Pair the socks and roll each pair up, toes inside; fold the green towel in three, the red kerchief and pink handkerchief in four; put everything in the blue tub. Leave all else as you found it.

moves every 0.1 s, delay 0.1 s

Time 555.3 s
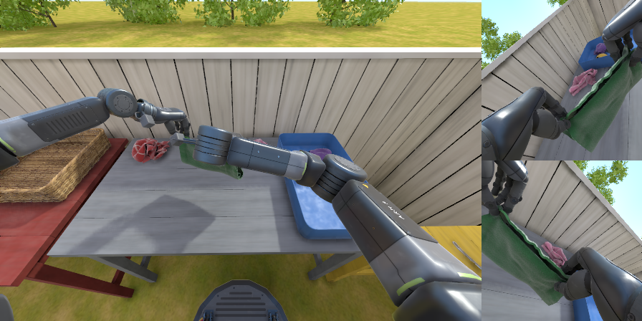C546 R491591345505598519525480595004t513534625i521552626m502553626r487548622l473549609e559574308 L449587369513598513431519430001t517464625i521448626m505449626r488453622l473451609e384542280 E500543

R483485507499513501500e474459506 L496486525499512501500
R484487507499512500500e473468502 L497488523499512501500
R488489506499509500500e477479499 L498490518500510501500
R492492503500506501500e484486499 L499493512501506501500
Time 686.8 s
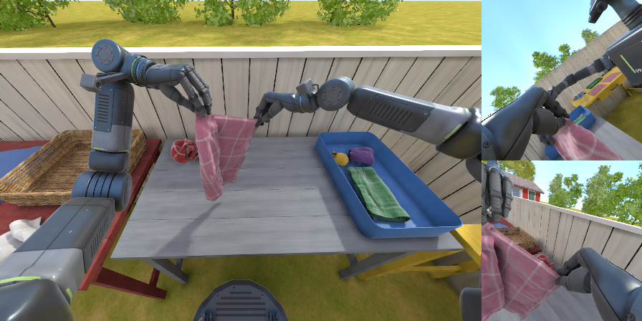C546 R515567359446584499450468581000t515544625i522551626m506550627r487547622l472549609e612540290 L479544333562576481427565521000t512455623i522451625m506448629r488453622l473451610e420579300 E500543

R514495498511496494500 L504515492501499502500
R514494497512496494500 L505515492501499502500
R515494497512497494500 L504515491501499503500
R514494496511497494500 L505516491
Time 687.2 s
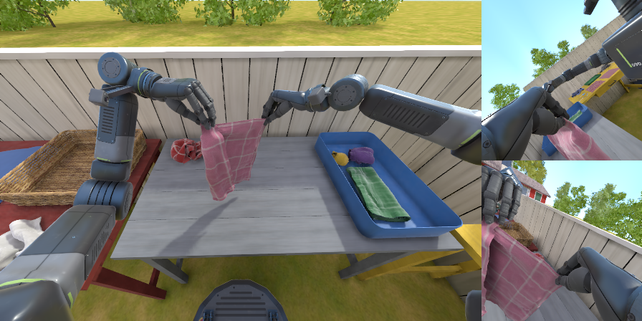C546 R522565359453587511443460572000t515545625i523551626m506550627r487547622l472549609e616540286 L481551330560578483424562521000t512455623i522451625m506448629r488453622l473451610e419584298 E500543

R514494496511496493500 L505516491500499502500
R514494496511496493500 L505516491500499502500
R513494496511496494500 L504516492501499503500
R510494497509497495500 L503513493
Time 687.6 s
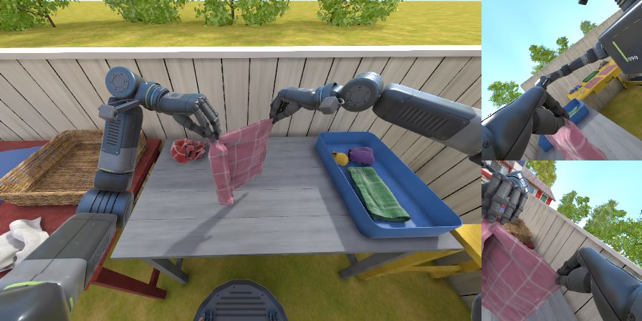C546 R528564358460589523435455562000t515545625i523551626m506550627r487547622l472549609e620541282 L483559327557580484422559520000t512455623i522451625m506447629r488453622l473451610e418589295 E500543

R508495498507498496500 L502509494
R505497499504499498500 L500504496500500501500
hold
hold
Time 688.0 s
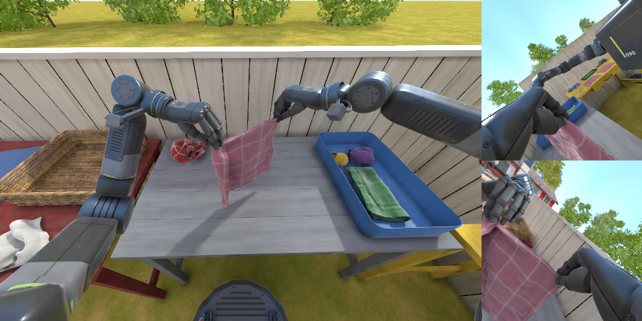C546 R530562358463588530432453556000t515545625i523552626m506550627r487547622l472549609e622541279 L485562326556582485421558521000t512454623i522451625m506447629r488453622l473451610e418592293 E500543

hold
hold
hold
hold
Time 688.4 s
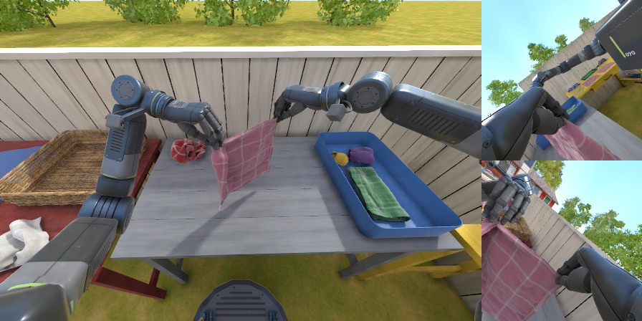C546 R530562358463588530432453556000t515545625i523552626m506550627r487547622l472549609e622541279 L485562326556582485421558521000t512454623i522451625m506447629r488453622l473451610e418592293 E500543

hold
hold
hold
hold
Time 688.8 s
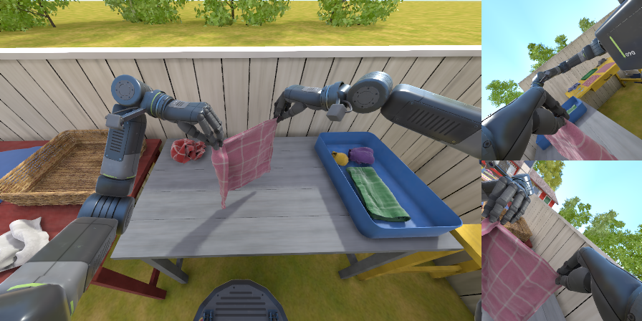C546 R530562358463588530432453556000t515545625i523552626m506550627r487547622l472549609e622541279 L485562326556582485421558521000t512454623i522451625m506447629r488453622l473451610e418592293 E500543

hold
hold
hold
hold
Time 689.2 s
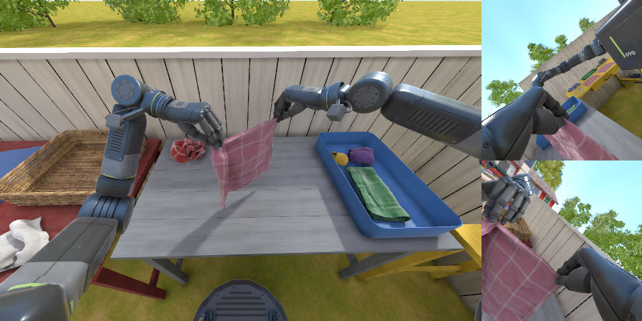C546 R530562358463588530432453556000t515545625i523552626m506550627r487547622l472549609e622541279 L485562326556582485421558521000t512454623i522451625m506447629r488453622l473451610e418592293 E500543

hold
hold
hold
hold
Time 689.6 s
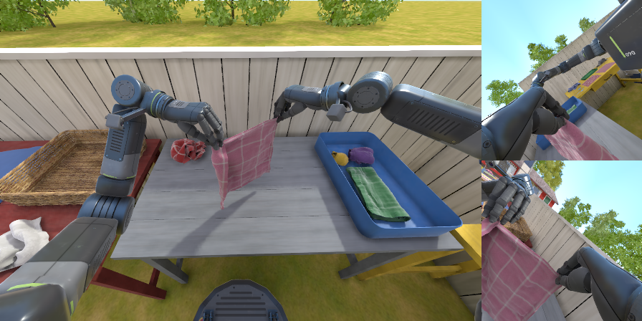C546 R530562358463588530432453556000t515545625i523552626m506550627r487547622l472549609e622541279 L485562326556582485421558521000t512454623i522451625m506447629r488453622l473451610e418592293 E500543

L498498499
R500499500 L499498499
R499499499 L499499499
L499499499
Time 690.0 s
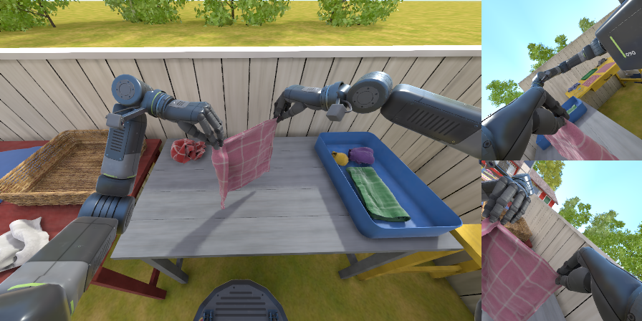C546 R530562358463588530432453556000t515545625i523552626m506550627r487547622l472549609e622541279 L485562326556582485421558521000t512454623i522451625m506447629r488453622l473451610e419592293 E500543

hold
R500498499
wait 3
R501499495 L500499495
R503499490e505497493 L502499490
